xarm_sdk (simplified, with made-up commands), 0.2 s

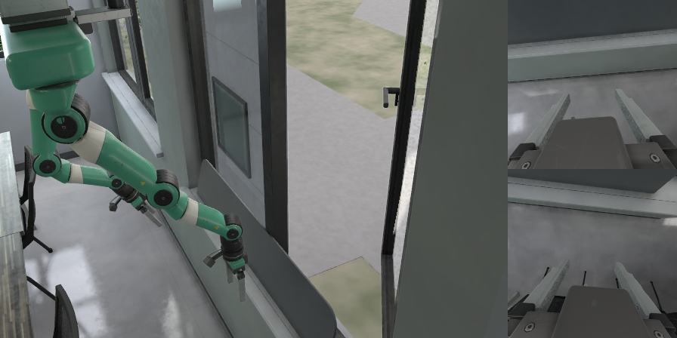R 353 -292 982, 0 0 -100, 0 -100 0, 80. L 238 200 984, 48 0 -88, 0 -100 0, 80. Base. Camera -58 -1355 2101, 36 78 -52, 89 -45 -4
right.set_servo_cartesian([353.2, -292.5, 982.0, 180.0, 0.0, 0.0])
right.set_gripper_position(850)
left.set_servo_cartesian([237.6, 199.6, 983.7, -180.0, -28.6, 0.0])
left.set_gripper_position(850)
base.move(0.0, 0.0, 0.0)

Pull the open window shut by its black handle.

right.set_servo_cartesian([367.9, -295.4, 988.0, 177.7, -2.2, 2.1])
right.set_gripper_position(637)
left.set_servo_cartesian([237.8, 199.6, 983.8, -180.0, -28.6, 0.0])
